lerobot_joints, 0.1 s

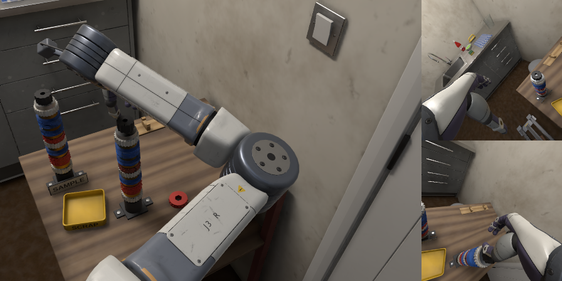R joints 85 56 -69 106 54 -101 76, 583 -320 297, 0 0 -100, 82 -58 0, 31, tips 22 31 122, 23 77 126, 6 76 125, -10 40 66, -21 39 59. L joints 101 11 -70 78 62 -97 60, 626 -7 417, 0 0 -100, -100 0 0, 96, tips 15 12 123, 21 -106 124, 4 -106 125, -13 -107 122, -28 -104 102. Torso joints 650. Base. Camera -77 -297 828, 69 -23 -68, -25 -97 7
{"right_j1.pos": 84.6, "right_j2.pos": 55.7, "right_j3.pos": -68.6, "right_j4.pos": 106.4, "right_j5.pos": 54.1, "right_j6.pos": -100.8, "right_j7.pos": 76.3, "right_grip.pos": 32, "right_thumb_x.pos": 21.8, "right_thumb_y.pos": 30.9, "right_thumb_z.pos": 122.4, "right_index_x.pos": 23.4, "right_index_y.pos": 76.8, "right_index_z.pos": 125.6, "right_middle_x.pos": 6.0, "right_middle_y.pos": 76.5, "right_middle_z.pos": 125.3, "right_ring_x.pos": -9.6, "right_ring_y.pos": 40.1, "right_ring_z.pos": 66.2, "right_little_x.pos": -21.4, "right_little_y.pos": 39.3, "right_little_z.pos": 59.3, "left_j1.pos": 101.1, "left_j2.pos": 11.4, "left_j3.pos": -70.1, "left_j4.pos": 77.6, "left_j5.pos": 61.9, "left_j6.pos": -97.4, "left_j7.pos": 59.9, "left_grip.pos": 100, "left_thumb_x.pos": 15.1, "left_thumb_y.pos": 12.0, "left_thumb_z.pos": 123.1, "left_index_x.pos": 21.1, "left_index_y.pos": -105.7, "left_index_z.pos": 124.2, "left_middle_x.pos": 4.0, "left_middle_y.pos": -106.2, "left_middle_z.pos": 125.3, "left_ring_x.pos": -12.5, "left_ring_y.pos": -106.9, "left_ring_z.pos": 121.5, "left_little_x.pos": -28.1, "left_little_y.pos": -104.4, "left_little_z.pos": 102.2, "t1.pos": 650.0, "forward.pos": 0.0, "left.pos": 0.0, "turn_left.pos": 0.0}

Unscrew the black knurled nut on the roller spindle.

{"right_j1.pos": 83.8, "right_j2.pos": 58.2, "right_j3.pos": -67.9, "right_j4.pos": 110.8, "right_j5.pos": 55.1, "right_j6.pos": -102.0, "right_j7.pos": 77.9, "right_grip.pos": 46, "right_thumb_x.pos": 17.2, "right_thumb_y.pos": 15.8, "right_thumb_z.pos": 124.9, "right_index_x.pos": 23.4, "right_index_y.pos": 76.8, "right_index_z.pos": 125.6, "right_middle_x.pos": 6.8, "right_middle_y.pos": 76.2, "right_middle_z.pos": 125.3, "right_ring_x.pos": -9.6, "right_ring_y.pos": 40.1, "right_ring_z.pos": 66.2, "right_little_x.pos": -21.3, "right_little_y.pos": 39.4, "right_little_z.pos": 59.3, "left_j1.pos": 101.2, "left_j2.pos": 11.2, "left_j3.pos": -70.1, "left_j4.pos": 77.6, "left_j5.pos": 61.9, "left_j6.pos": -97.5, "left_j7.pos": 60.0, "left_grip.pos": 100, "left_thumb_x.pos": 15.1, "left_thumb_y.pos": 12.0, "left_thumb_z.pos": 123.1, "left_index_x.pos": 21.1, "left_index_y.pos": -105.7, "left_index_z.pos": 124.2, "left_middle_x.pos": 4.0, "left_middle_y.pos": -106.2, "left_middle_z.pos": 125.3, "left_ring_x.pos": -12.5, "left_ring_y.pos": -106.9, "left_ring_z.pos": 121.5, "left_little_x.pos": -28.1, "left_little_y.pos": -104.4, "left_little_z.pos": 102.2, "t1.pos": 649.9, "forward.pos": 0.0, "left.pos": 0.0, "turn_left.pos": 0.0}
